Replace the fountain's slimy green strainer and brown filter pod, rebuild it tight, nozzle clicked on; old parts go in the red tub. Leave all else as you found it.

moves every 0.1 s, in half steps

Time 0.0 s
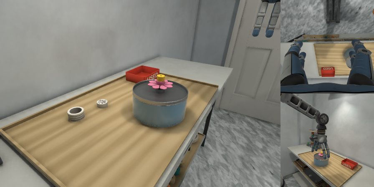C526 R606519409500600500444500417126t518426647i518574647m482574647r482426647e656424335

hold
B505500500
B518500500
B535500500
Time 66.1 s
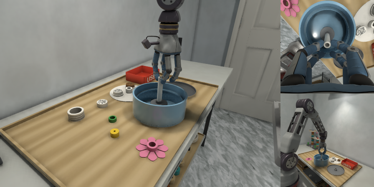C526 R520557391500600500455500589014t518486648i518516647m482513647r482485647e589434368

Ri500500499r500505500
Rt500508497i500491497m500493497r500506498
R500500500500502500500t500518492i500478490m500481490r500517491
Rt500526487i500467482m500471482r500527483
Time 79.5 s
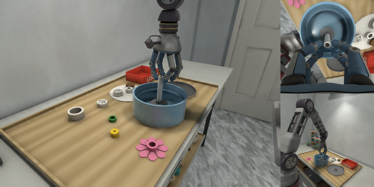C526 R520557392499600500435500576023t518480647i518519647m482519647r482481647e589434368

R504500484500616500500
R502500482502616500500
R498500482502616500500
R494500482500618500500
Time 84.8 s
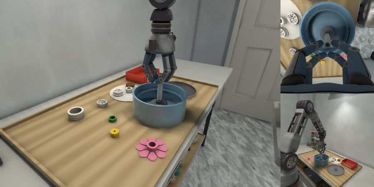C526 R513556386500600500580500440021t519482646i518519647m482511644r482489644e585435366

R498500500500510500500t500498500i500501500m500508502r500493502
R496500502500532500500t500499500i500499500r500495501
R495500507500560500500m500503501r500497501
R493500513500588500500m500502501
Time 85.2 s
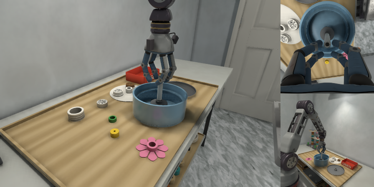C526 R513556386500600500570500429023t519481646i518520646m482518646r482482646e585436367

R493500515500606500500
R496500516500614500500
R500500518500616500500
R502500518500616500500
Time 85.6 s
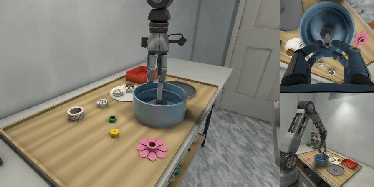C526 R511556389499600500505500400023t519481647i518520646m482519647r482481646e584436368

R506502518500618498500
R509502515500618498500
R513500513500616500500
R515498509502616500500
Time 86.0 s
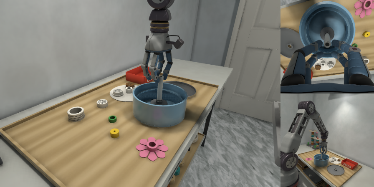C526 R513556393500600500424499435023t519481647i518520646m482519647r482481646e584436370

R517500506502618500500
R518502504500618500500
R518500500500616500500
R518500496500616500500
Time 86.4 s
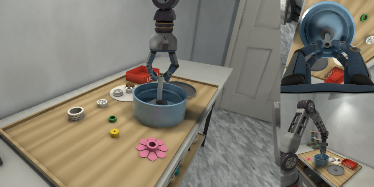C526 R516556394500600500400500501023t519481647i518520646m482519647r482481646e587435370

R517500492500616500500
R515500489500618500500
R511500487500618498500
R509498485500616498500
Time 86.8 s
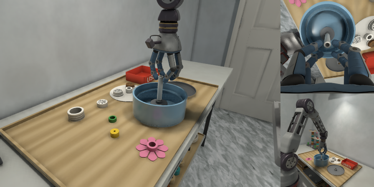C526 R519556392500600500432500574023t519481647i518520646m482519647r482481646e589434368

R506498483500616500500
R502500482502618500500
R498502482502618500500
R494502482500616500500
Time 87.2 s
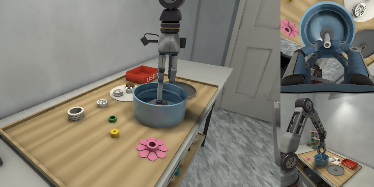C526 R520556389500600500507500600023t519481647i518520646m482519647r482481646e590433367

R493500485500616500500
R489500487500618500500
R487500487500618500500
R485500491500606500500t500504500i500497500m500496500r500503500
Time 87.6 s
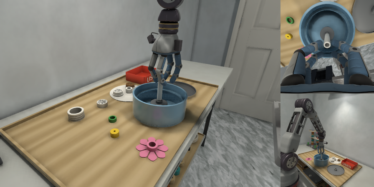C526 R518556385500600500583500555023t519481647i518520646m482519647r482481646e589433366

R487500495500588500500t500505500i500495500m500495500r500504500
R492500499500558500500t500505500m500495500
R496500500500526500500t500505500i500495500m500495500r500504500
R498500500t500502500i500499500m500495500r500504500
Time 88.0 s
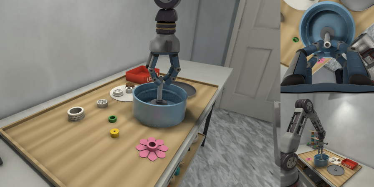C526 R516556385500600500599500515014t519486647i518516647m482514647r482485646e587434366

R500500500500500500500t500499500r500504501
Rm500497500r500504501
Rt500505498i500493498m500495498r500504498
R500500500500496500500t500511497i500486495m500489495r500510495
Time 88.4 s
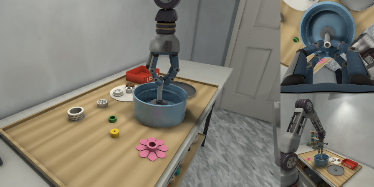C526 R516556385500600500599500514015t519485647i518516647m482509646r482490647e587434366

R502500500500488500500t500515494i500480491m500484491r500515491
R506500501500468500500m500487493r500512493
R508500503500446500500i500480491m500488494
R513498505500418500500r500511495
